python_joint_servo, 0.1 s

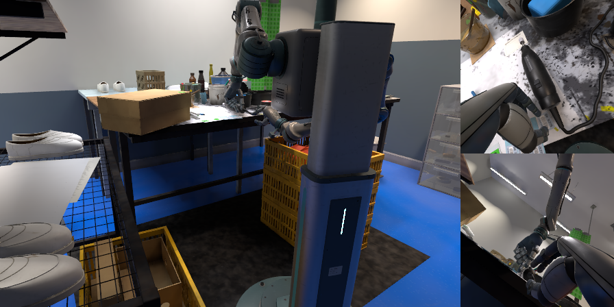R joints 33 38 93 111 -102 71 -83, 482 54 811, 85 40 -34, 31 15 94, 21, tips 15 30 122, 24 66 123, 6 66 123, -9 31 78, -18 32 70. L joints 128 -9 5 75 9 -56 58, 596 105 833, -44 -22 -87, -75 -44 49, 6, tips 15 -29 122, 16 -65 122, 6 -36 86, -8 -31 78, -18 -32 70. Torso joints 726. Camera -800 504 1083, 92 -23 -32, -24 -97 1
right.servo_j([0.584, 0.665, 1.623, 1.929, -1.778, 1.231, -1.447])
right.gripper.move(0.021)
right.move_thumb(0.015, 0.030, 0.122)
right.move_index(0.024, 0.066, 0.123)
right.move_middle(0.006, 0.066, 0.123)
right.move_ring(-0.009, 0.031, 0.078)
right.move_little(-0.018, 0.032, 0.070)
left.servo_j([2.238, -0.161, 0.086, 1.308, 0.162, -0.978, 1.020])
left.gripper.move(0.006)
left.move_thumb(0.015, -0.029, 0.122)
left.move_index(0.016, -0.065, 0.122)
left.move_middle(0.006, -0.036, 0.086)
left.move_ring(-0.008, -0.031, 0.078)
left.move_little(-0.018, -0.032, 0.070)
torso.move(0.726)

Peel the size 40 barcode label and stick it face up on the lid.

right.gripper.move(0.022)
right.move_thumb(0.015, 0.029, 0.122)
right.move_little(-0.018, 0.033, 0.071)
left.servo_j([2.234, -0.162, 0.085, 1.307, 0.161, -0.973, 1.019])
left.gripper.move(0.009)
left.move_thumb(0.015, -0.028, 0.122)
left.move_index(0.015, -0.067, 0.123)
left.move_ring(-0.009, -0.031, 0.078)
left.move_little(-0.018, -0.032, 0.071)
